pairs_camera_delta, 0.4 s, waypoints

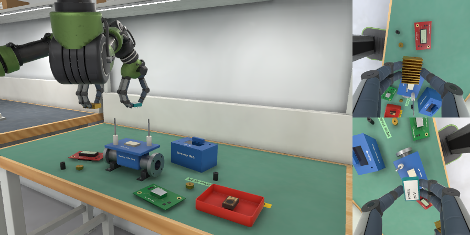R -148 -52 945, 0 98 20, -76 13 -64, 27, tips 0 -22 145, 12 22 146, -12 22 146. L -317 -54 1005, 0 98 21, 38 -19 91, 33, tips 0 26 145, 12 -24 146, -12 -24 146. Base. Camera 404, 0 -98 -21

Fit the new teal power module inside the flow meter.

R: position x=-13 y=+85 z=+27 rotation rx=+0.6 ry=-16.3 rz=-3.2 grip=-15 thumb thumb_x=+0 thumb_y=+14 thumb_z=-5 index index_x=+0 index_y=-12 index_z=-4 middle middle_x=+0 middle_y=-12 middle_z=-4 | L: position x=+0 y=+0 z=+1 grip=-15 thumb thumb_x=+0 thumb_y=-13 thumb_z=-4 index index_x=+0 index_y=+12 index_z=-3 middle middle_x=+0 middle_y=+12 middle_z=-3 | base forward=+0 left=+0 turn_left=+0.0
